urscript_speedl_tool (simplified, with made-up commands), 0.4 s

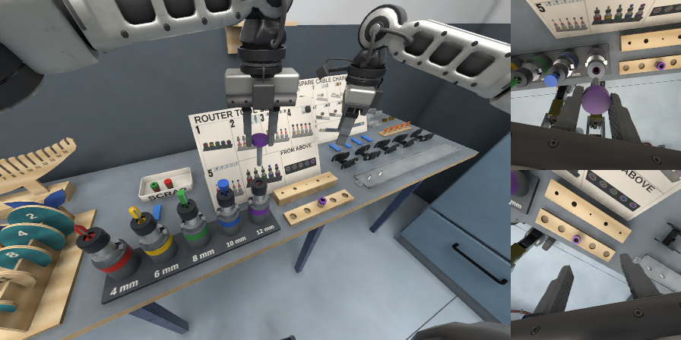R 224 219 393, 0 100 1, 38 0 93, 62. L 9 179 298, 0 100 0, 100 0 6, 33. Base. Camera 463, 0 66 75, 100 0 0

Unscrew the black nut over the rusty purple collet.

right: speedl(in_tool([0.000, 0.000, 0.000, 0.00, 0.00, 0.00]), a=5)
right: rq_move(112)
left: speedl(in_tool([0.000, 0.000, 0.000, 0.00, 0.00, 0.00]), a=5)
left: rq_move(202)
set_base([0.000, 0.000, 0.075])
